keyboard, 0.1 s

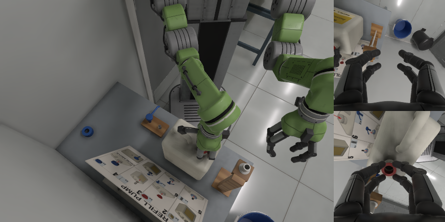R 98 675 187, -1 100 -5, 10 5 99, 14, tips 19 -15 146, 18 14 146, -18 15 146, -18 -17 146. L 312 592 150, -6 94 -33, 95 -5 -30, 40, tips 18 28 147, 18 -28 147, -18 -28 147, -18 28 147. Base. Camera 1657, -3 90 43, 100 4 0

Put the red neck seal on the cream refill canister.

R> z39 thumb 0 -4 0 index 0 4 0 middle 0 4 0 ring 0 -4 0 L> a1 s1
